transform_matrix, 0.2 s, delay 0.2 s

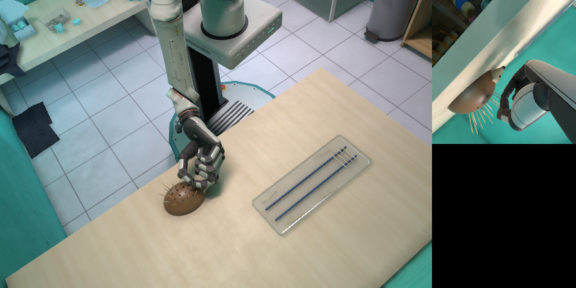R 401 -520 81, 39 -92 0, 88 38 -28, 0, tips 24 59 154, 27 74 156, 9 62 100, -14 58 90, -30 56 81. Base. Camera 821 -728 954, -44 34 -83, 73 68 -11
matrix: -0.254 0.884 0.394 0.401 -0.111 0.377 -0.919 -0.520 -0.961 -0.277 0.003 0.081; gripper: 0.000; thumb: 0.024 0.059 0.154; index: 0.027 0.074 0.156; middle: 0.009 0.062 0.100; ring: -0.014 0.058 0.090; little: -0.030 0.056 0.081
base: 0.000 0.000 0.000

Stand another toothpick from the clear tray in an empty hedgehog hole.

matrix: -0.254 0.884 0.394 0.399 -0.112 0.378 -0.919 -0.521 -0.961 -0.277 0.003 0.073; gripper: 0.001; thumb: 0.025 0.062 0.153; index: 0.027 0.071 0.155; little: -0.029 0.056 0.080
